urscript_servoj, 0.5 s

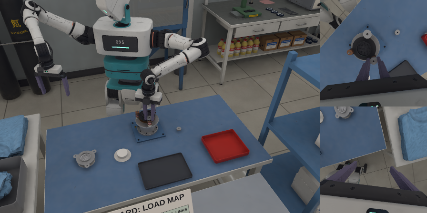R joints -26 130 23 115 -60 68 -144, 395 -321 226, 0 0 -100, 0 -100 0, 128. L joints 109 44 -116 106 100 -74 49, 448 208 145, 0 0 -100, 15 99 0, 27. Torso joints 388. Base. Camera 1463 395 1068, -77 -10 -63, -13 99 0
servoj([-0.4597, 2.2668, 0.3962, 2.0085, -1.0523, 1.1870, -2.5078]) # right
rq_move(0) # right
servoj([1.9033, 0.7651, -2.0277, 1.8504, 1.7441, -1.2942, 0.8522]) # left
rq_move(202) # left
set_torso([0.388])
set_base([0.000, 0.000, 0.0000])

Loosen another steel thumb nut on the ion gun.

servoj([-0.4583, 2.2662, 0.3960, 2.0089, -1.0520, 1.1881, -2.5080]) # right
servoj([1.9606, 0.7425, -2.1016, 1.8540, 1.7800, -1.2505, 1.9583]) # left
rq_move(255) # left
set_base([0.000, 0.000, -0.0002])
